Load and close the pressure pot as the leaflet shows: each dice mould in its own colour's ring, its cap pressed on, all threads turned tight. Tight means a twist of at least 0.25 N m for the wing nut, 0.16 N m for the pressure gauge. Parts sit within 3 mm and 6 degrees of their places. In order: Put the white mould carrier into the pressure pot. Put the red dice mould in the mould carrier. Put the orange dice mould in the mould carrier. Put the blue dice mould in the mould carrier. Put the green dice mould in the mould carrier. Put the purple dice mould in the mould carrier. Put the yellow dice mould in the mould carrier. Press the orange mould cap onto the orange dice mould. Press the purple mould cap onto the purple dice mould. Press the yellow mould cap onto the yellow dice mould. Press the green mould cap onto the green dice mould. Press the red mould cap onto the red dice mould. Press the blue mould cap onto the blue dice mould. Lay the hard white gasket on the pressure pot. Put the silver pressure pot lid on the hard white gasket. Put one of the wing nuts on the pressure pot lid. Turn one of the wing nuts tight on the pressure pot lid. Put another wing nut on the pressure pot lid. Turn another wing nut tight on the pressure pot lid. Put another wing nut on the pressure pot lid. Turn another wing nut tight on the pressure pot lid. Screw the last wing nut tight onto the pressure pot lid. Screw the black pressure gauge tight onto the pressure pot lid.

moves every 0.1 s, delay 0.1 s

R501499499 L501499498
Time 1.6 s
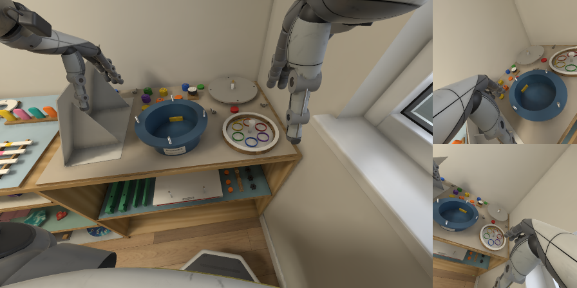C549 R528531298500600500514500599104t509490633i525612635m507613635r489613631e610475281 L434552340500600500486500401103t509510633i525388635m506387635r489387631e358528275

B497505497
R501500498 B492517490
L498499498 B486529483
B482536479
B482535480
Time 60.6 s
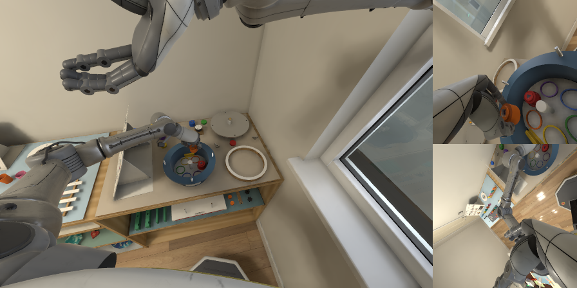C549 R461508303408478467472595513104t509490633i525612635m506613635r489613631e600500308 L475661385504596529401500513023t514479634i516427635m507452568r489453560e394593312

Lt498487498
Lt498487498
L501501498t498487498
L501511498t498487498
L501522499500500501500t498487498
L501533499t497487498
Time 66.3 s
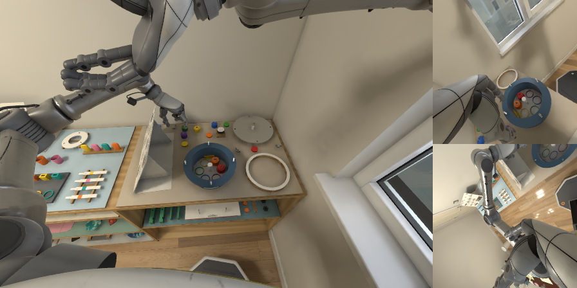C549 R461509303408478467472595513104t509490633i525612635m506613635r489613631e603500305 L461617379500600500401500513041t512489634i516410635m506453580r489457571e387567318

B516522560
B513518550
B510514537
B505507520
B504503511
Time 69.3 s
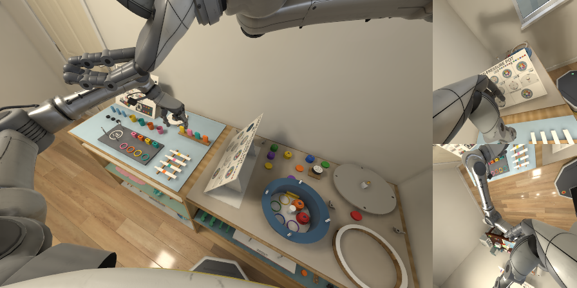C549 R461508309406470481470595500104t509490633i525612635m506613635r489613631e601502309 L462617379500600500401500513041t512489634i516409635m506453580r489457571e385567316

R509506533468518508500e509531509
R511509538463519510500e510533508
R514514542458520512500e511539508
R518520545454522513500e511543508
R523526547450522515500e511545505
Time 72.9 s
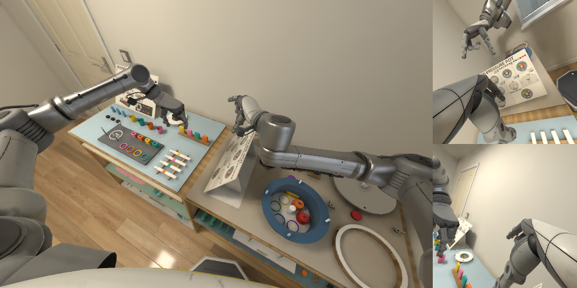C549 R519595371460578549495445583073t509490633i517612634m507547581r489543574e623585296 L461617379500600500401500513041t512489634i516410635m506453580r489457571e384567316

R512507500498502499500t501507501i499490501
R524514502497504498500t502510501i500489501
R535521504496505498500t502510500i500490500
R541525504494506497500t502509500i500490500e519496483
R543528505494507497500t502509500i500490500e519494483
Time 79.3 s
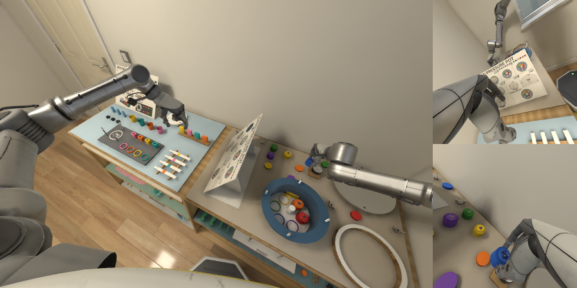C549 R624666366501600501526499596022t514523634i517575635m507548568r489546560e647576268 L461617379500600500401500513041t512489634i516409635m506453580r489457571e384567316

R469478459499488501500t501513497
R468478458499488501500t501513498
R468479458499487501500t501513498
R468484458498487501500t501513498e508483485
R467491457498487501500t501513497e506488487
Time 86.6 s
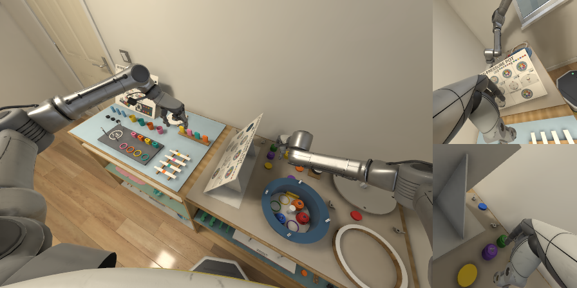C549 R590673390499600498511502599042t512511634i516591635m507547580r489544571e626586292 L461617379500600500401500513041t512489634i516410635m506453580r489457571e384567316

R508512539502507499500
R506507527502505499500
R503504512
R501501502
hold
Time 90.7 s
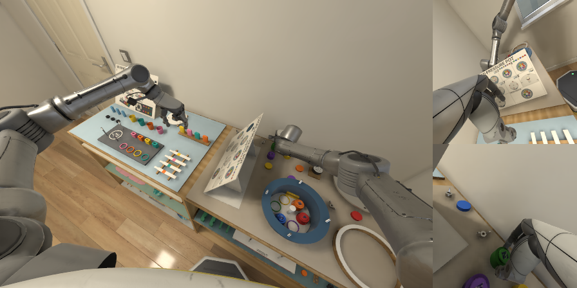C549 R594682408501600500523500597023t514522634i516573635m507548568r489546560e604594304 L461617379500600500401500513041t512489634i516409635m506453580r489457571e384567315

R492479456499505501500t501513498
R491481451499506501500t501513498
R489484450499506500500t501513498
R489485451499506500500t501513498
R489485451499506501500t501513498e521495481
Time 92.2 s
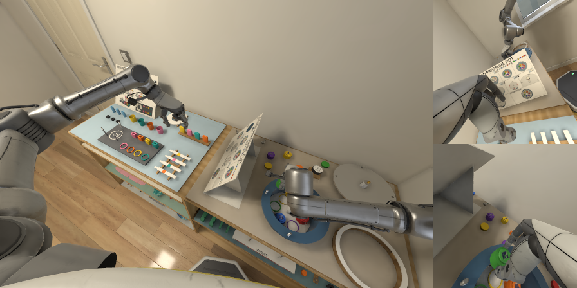C549 R577660332499600501554500584023t514522634i516573635m507548568r489546560e641591269 L461617379500600500401500513041t512489634i516410635m506453580r489457571e384567316

R492501466499504499500t500513498e497512491
R495501479499502500500t500513498e498508494
R498501491499501500500t500513498e499503499
R500500497t500513498
Rt500513498 L500499499
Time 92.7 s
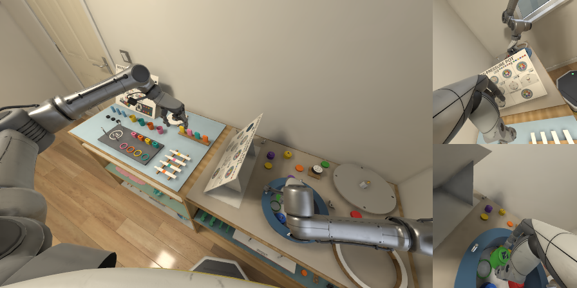C549 R575660319500600500558500581023t514522634i516573635m507548568r489546560e640597264 L461617379500600500401500513041t512489634i516410635m506453580r489457571e384567316

Rt500513498
Rt500513497
Rt500513497
Rt500513498
Rt500513498
Rt500513498
Rt500513498
Rt500513498
Rt500513498
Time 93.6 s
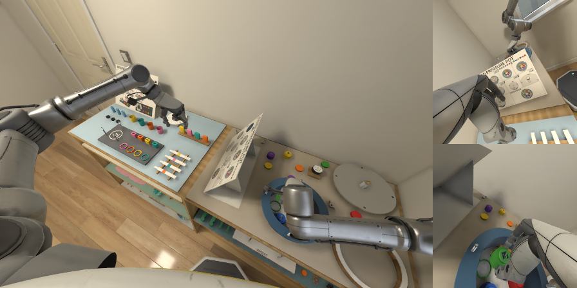C549 R575660319500600500558500581023t514522634i516573635m507548568r489546560e640596264 L461617379500600500401500513041t512489634i516409635m506453580r489457571e384567316

R500501500t500513498
Rt500513498
Rt500513498
Rt500513497
Rt500513497
R500501499t500513498
R501511499t500513498
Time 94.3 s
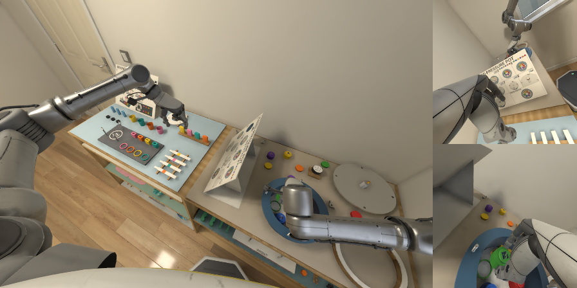C549 R575661319500600500558500581023t514522634i516573635m507548568r489546560e640597264 L461617379500600500401500513041t512489634i516409635m506453580r489457571e384567316

R501522499t500513498
R501533499t500513498e494512496
R501540498t500513498e492514496
R501535498t500513498e492513496
R500527498t500513498e493511497
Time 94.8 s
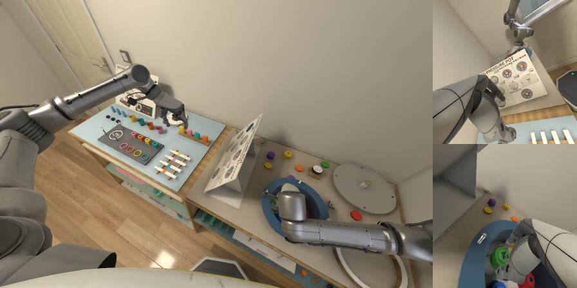C549 R575675319500600499558500581023t514522634i516573635m507548568r489546560e637602262 L461617379500600500401500513041t512489634i516409635m506453580r489457571e384567316

R500518499t500513498e495507499
R500510499t499513497
R500504499t499513497
Rt499513498
Rt499513498
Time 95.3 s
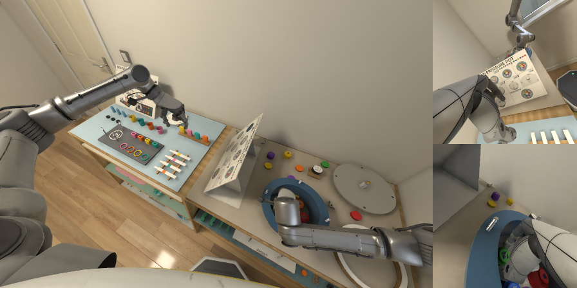C549 R575684319500600500558500581023t514522634i516573635m507548568r489546560e635606261 L461617379500600500401500513041t512489634i516410635m506453580r489457571e384567316

Rt499513498
Rt499513497
Rt499513497
Rt499510498i501491498
Rt500503500i501497500
Rt500499500i500501500
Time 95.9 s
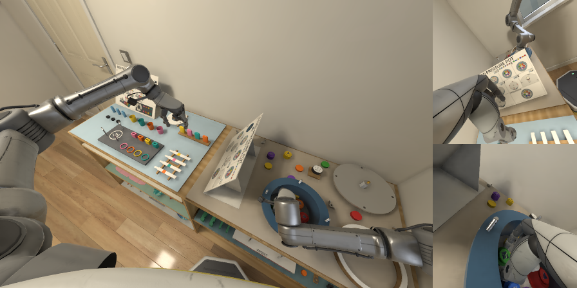C549 R575684319500600500558500581023t514521634i516573635m507548568r489546560e635606260 L461617379500600500401500513041t512489634i516410635m506453580r489457571e384567316

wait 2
R500500499t500499500i500501500
Rt500497500i500503500
Rt499495500i500509500m500499504r500499503
Rt500497500i500507500m500498507r500499506
Rt500499500m500498508r500499506
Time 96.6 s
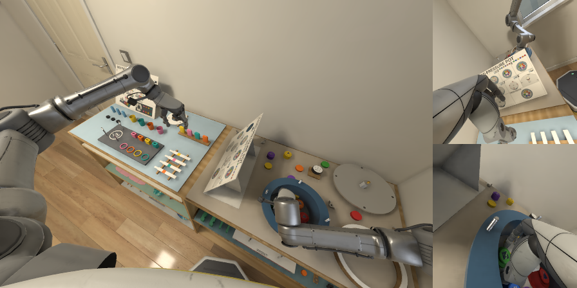C549 R575685319500600500558500581033t513516634i516581635m507547570r489546562e635606260 L461617379500600500401500513041t512489634i516409635m506453580r489457571e384567316

Rt500502500m500500507r500499506
Rm500501505r500499505
Rt500502500r500499504
hold
hold
R500485499t499496500i500504500m500500501
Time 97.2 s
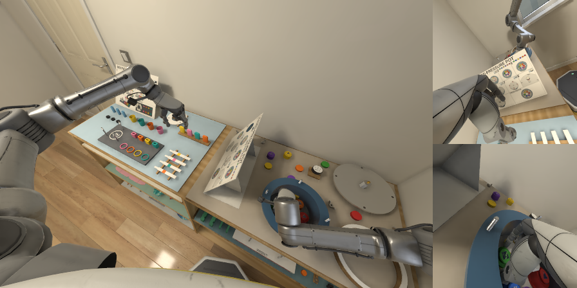C549 R575685319500600500558500581032t513518634i516583635m507547579r489544571e635606260 L461617379500600500401500513041t512489634i516409635m506453580r489457571e384567316

R500469499t499493500i500507500
R500455500t499494500e511481508
R501450504e511477512
R503464520499497500500e507478517
R506482539499494500500e503480521
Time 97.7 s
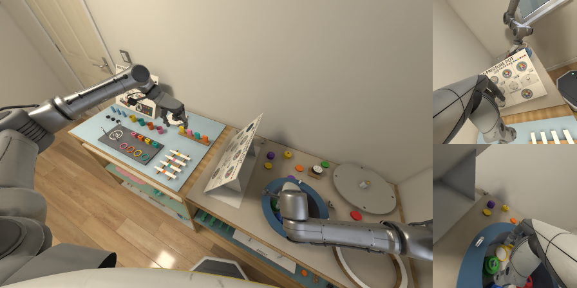C549 R575667320500600500558500581041t512511634i516590635m507547580r489544571e639599263 L461617379500600500401500513041t512489634i516409635m506453580r489457571e384568316

R508494551500492500500e499482524
R508499554501492500500e496485524
R508500554501492500500e494487523
R508500554501491500500e492489523
R508507552501491501500e488494522
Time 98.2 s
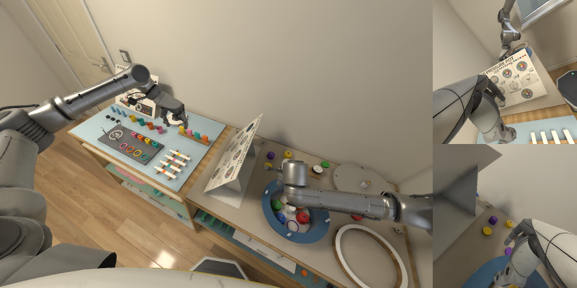C549 R579664349500600499545501589041t512511634i516590635m507547580r489544571e637588277 L461617379500600500401500513041t512489634i516409635m506453580r489457571e384567316

R508514551501492501500e484500522
R508518551501493500500e480504523
R508519551501492500500e477506524
R508519550502492500500e474506524
R508519547502493500500
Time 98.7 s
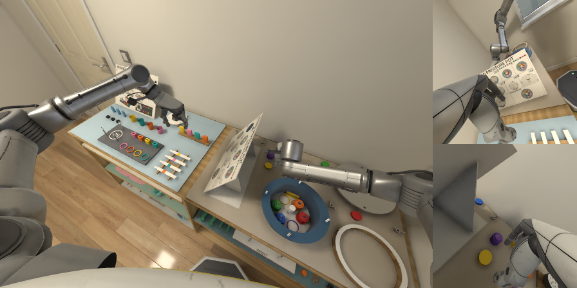C549 R583671375500600498532502595042t512511634i516590635m507547580r489544571e629589287 L461617379500600500401500513041t512489634i516410635m506453580r489457571e384567316

R506514538502494500500
R504510527502496500500
R503505513501498500500
R502501503
hold
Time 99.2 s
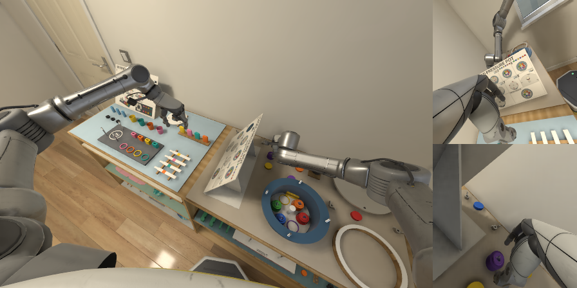C549 R586679393500600499523501597042t512511634i516590635m507547580r489544571e618591296 L461617379500600500401500513041t512489634i516410635m506453580r489457571e384567315

R500500498501500500500
hold
hold
hold
R501509500t501504500i500496500
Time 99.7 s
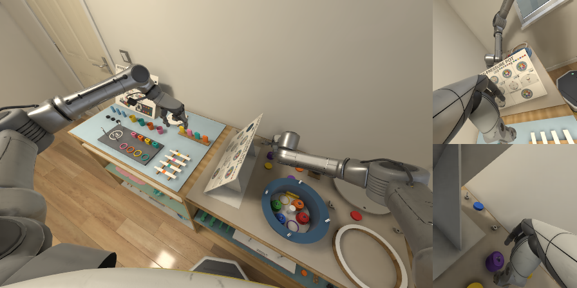C549 R586679393500600500523500597042t512511634i516590635m507547580r489544571e618592296 L461617379500600500401500513041t512489634i516409635m506453580r489457571e384567316

R501518500t501508500i500493500
R500520499t502510500i500490500
R500516499t501509500i500490500
R501508499t501507500i500490500
Rt500498500i500495500
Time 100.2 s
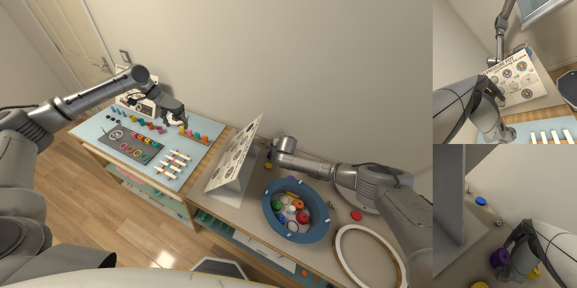C549 R586687394500600499523501597026t514521634i516580635m507547580r489544571e614597296 L461617379500600500401500513041t512489634i516409635m506453580r489457571e384567316

Ri500499500
Rt500504499i501495499m500500499r500500499
Rt500510499i501490498m500500496r500500497
Rt500512498i501487497
Rt500511498m500500497r500500497
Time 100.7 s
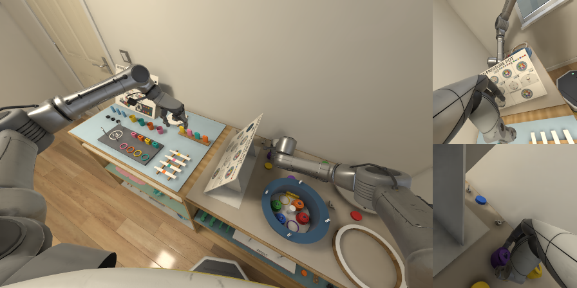C549 R586688394500600500523500597023t514522634i517575635m507547578r489544569e613597296 L461617379500600500401500513041t512489634i516410635m506453580r489457571e384567316

Rt501513498i502487497m500500497r500500497
R500498499t501513498m500500497r500500497
R500493499t501513498m500500497r500501497e500495504
R500487499t501513498i501487497m500500497r500501497e504491504
R501485498t501513498m500500497r500501497e504491503
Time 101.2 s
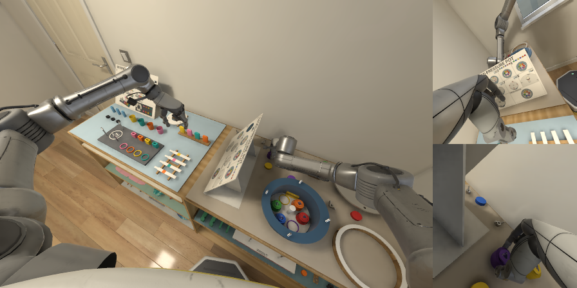C549 R586686394500600500523500597022t514522634i517574635m507547573r489544564e614596296 L461617379500600500401500513041t512489634i516410635m506453580r489457571e384567316

R500487498t501513498m500500497r500501497e502493502
R500492499t501513498m500500497e499497503
Rt501513498m500501498r500501498e497500503
Rt501513497m500501498r500501499
Rt501513497
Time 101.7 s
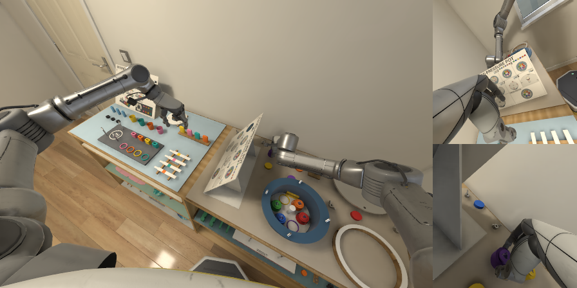C549 R586682394500600500523500597023t514522634i516574635m507548568r489546560e616593296 L461617379500600500401500513041t512489634i516409635m506453580r489457571e384567316

Rt501513498
Rt501513498e495512496
Rt501513498e492523489
Rt501513498e489527487
Rt501513498e486527488
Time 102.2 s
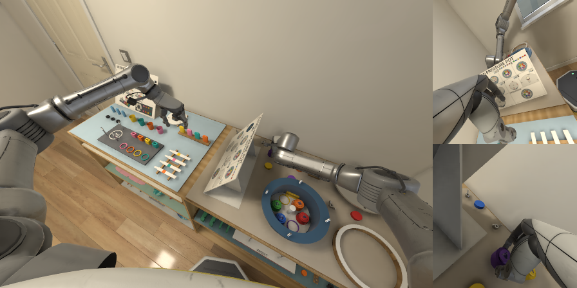C549 R585682394500600499523501597023t514522634i516574635m507548567r489547560e616598294 L461617379500600500401500513041t512489634i516409635m506453580r489457571e384567316

Rt500513498e483527488
Rt500513497e481526489
Rt500513497e478525490
Rt500513497e476523491
Rt500513498e474521493
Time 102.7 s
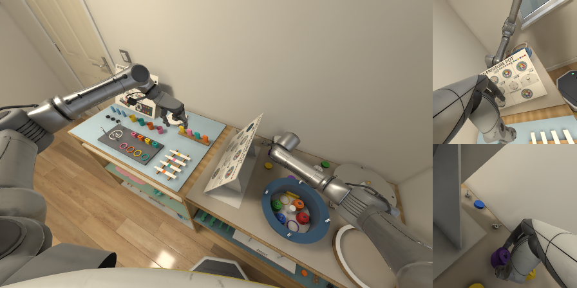C549 R586682394499600499522501597023t514522634i516574635m507548567r489547560e608612286 L461617379500600500401500513041t512489634i516410635m506453580r489457571e384567316

R500500498t500513498e479515496
Rt500513498e488506499
Rt500513498
R501499499t500513498
Rt500513497
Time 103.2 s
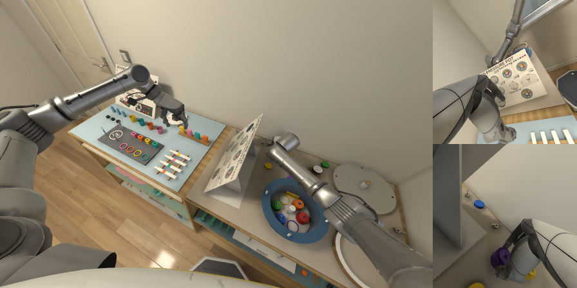C549 R586682394500600500523500597023t514522634i516574635m507548567r489547560e601619283 L461617379500600500401500513041t512489634i516409635m506453580r489457571e384567316

R500498499t500513497
R500488497t500513497
R500476494t500513498
R501474487500495500500t500513498
R501478479500488500500t500513498
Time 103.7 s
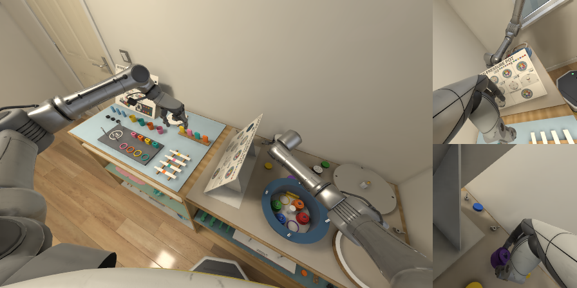C549 R586676392500600500522500598023t514522634i516574635m507548567r489547560e603618282 L461617379500600500401500513041t512489634i516410635m506453580r489457571e384567316

R502483472500484500500t500513498
R502488467500482500500t500513498
R502490465500482501500t500513497
R501491465499482501500t500513497e533486479
R501491465499481501500t500513497
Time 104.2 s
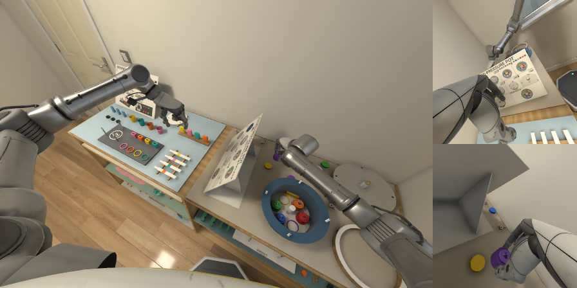C549 R586668377501600501491499600023t514522634i516574635m507548567r489547560e619617269 L461617379500600500401500513041t512489634i516410635m506453580r489457571e384567316

R501491465499481501500t500513498
R501491465499482501500t500513498
R501491466499482501500t500513498
R501491465499482500500t500513498
R501491465499482500500t500513498
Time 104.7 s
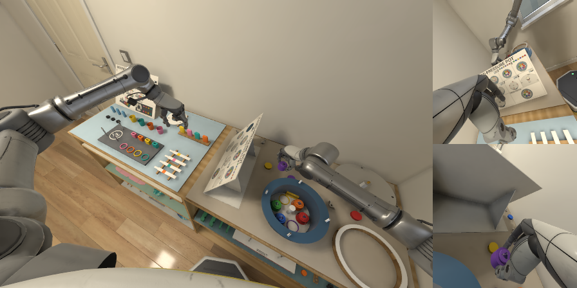C549 R586664359501600501458499591023t514522634i516574635m507548567r489547560e635607258 L461617379500600500401500513041t512489634i516409635m506453580r489457571e384567316

R501493465499481501500t500513497
R501494465499481501500t500513497
R501496466499482501500t500513497
R501499466499482501500t499513498
R501499466499482500500t499513498
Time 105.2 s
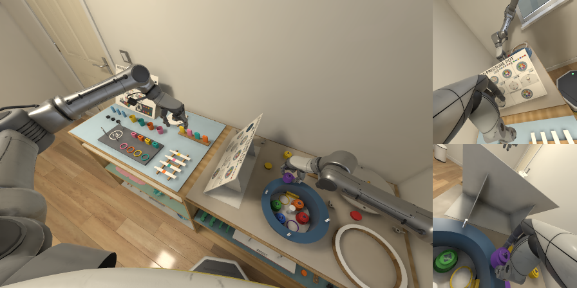C549 R587661340501600501430500571023t514522634i516574635m507548567r489547560e647594249 L461617379500600500401500513041t512489634i516410635m506453580r489457571e384567316

R500500465499482500500t499513498
R500500465499482501500t499513498
R501500465499482501500t499513497
R501499466499482500500t499513497
R501500466499482500500t499513497
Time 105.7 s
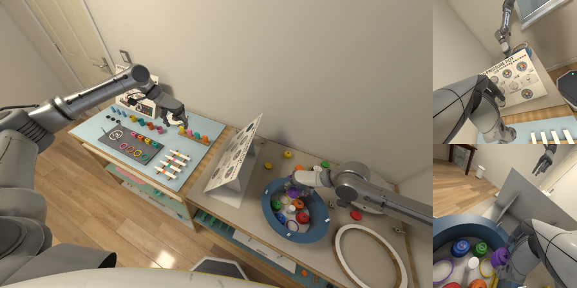C549 R587661322501600501410500544023t514522634i516574635m507548567r489547560e654581243 L461617379500600500401500513041t512489634i516410635m506453580r489457571e384568316

R500500466499482500500t499513498
R500500465499482500500t499513498
R501499466499482500500t499513498
R501499467499482500500t499513497
R500500472499485500500t499513497
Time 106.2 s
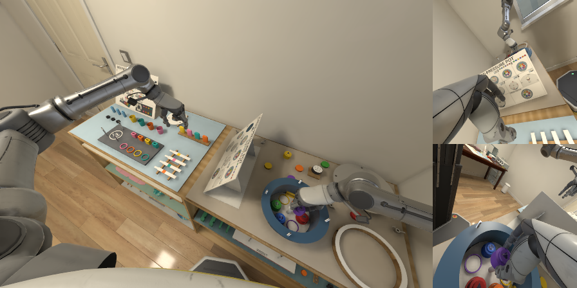C549 R588661304501600502401501511023t514522634i516574635m507548567r489547560e657572239 L461617379500600500401500513041t512489634i516409635m506453580r489457571e384568316

R500500479499489501500t499513497
R500500488499494500500t499513498
R500500495499498500500t499513498
Rt499513498
Rt499513498
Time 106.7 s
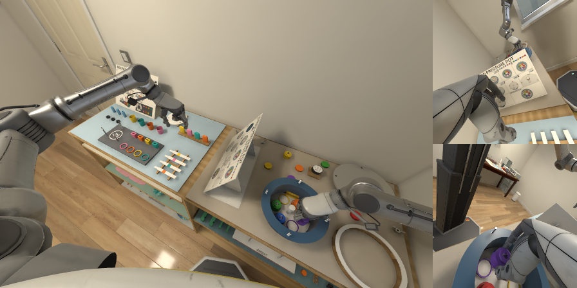C549 R588662297500600501400500497023t514522634i516574635m507548567r489547560e658569238 L461617379500600500401500513041t512489634i516410635m506453580r489457571e384568316

Rt499513497
Rt499513497
Rt499513497
Rt499513498
Rt499513498
Rt499513498
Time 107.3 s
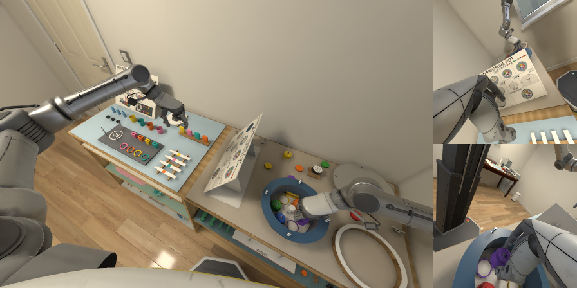C549 R588662297500600501400500498023t514522634i516574635m507548567r489547560e658570238 L461617379500600500401500513041t512489634i516410635m506453580r489457571e384568316

Rt499513497
R499508498t499513497
R499520498t499513497
R500531498t499513498
R499539499t498513498
R499536499t498513498
